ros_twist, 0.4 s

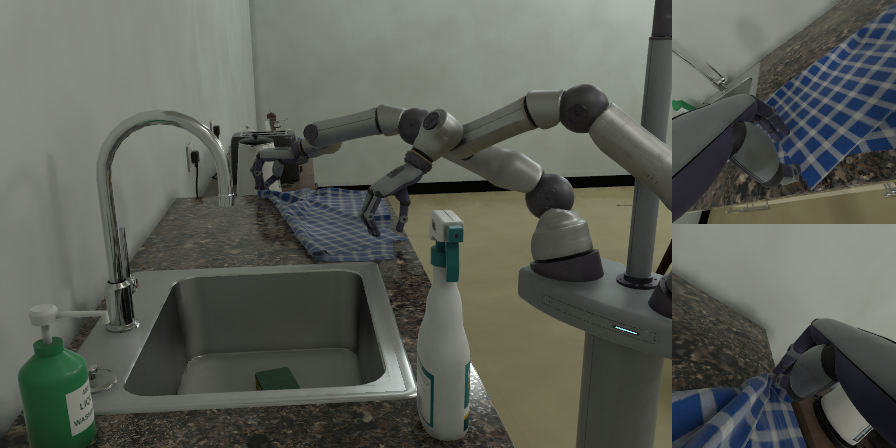R 404 -941 946, 28 -39 -88, 56 -68 48, 0, tips 16 39 136, 22 52 137, 5 53 137, -12 53 134. L 402 -362 947, 1 -3 -100, -95 32 -2, 48, tips 17 -19 137, 25 -84 137, 5 -84 137, -15 -84 133. Camera 1336 766 1387, -55 -78 -28, -81 58 -3

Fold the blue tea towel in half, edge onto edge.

right_twist: {linear: {x: 0.000, y: 0.000, z: 0.000}, angular: {x: 0.00, y: 0.00, z: 0.00}}
right_gripper: {position: 0.000}
right_thumb: {thumb_x: 0.000, thumb_y: 0.000, thumb_z: 0.000}
right_index: {index_x: 0.000, index_y: 0.000, index_z: 0.000}
right_middle: {middle_x: 0.000, middle_y: 0.000, middle_z: 0.000}
right_ring: {ring_x: 0.000, ring_y: 0.000, ring_z: 0.000}
left_twist: {linear: {x: -0.022, y: -0.017, z: -0.047}, angular: {x: 0.00, y: 0.00, z: 0.00}}
left_gripper: {position: 0.049}
left_thumb: {thumb_x: 0.000, thumb_y: 0.000, thumb_z: 0.000}
left_index: {index_x: 0.000, index_y: 0.000, index_z: 0.000}
left_middle: {middle_x: 0.000, middle_y: 0.000, middle_z: 0.000}
left_ring: {ring_x: 0.000, ring_y: 0.000, ring_z: 0.000}
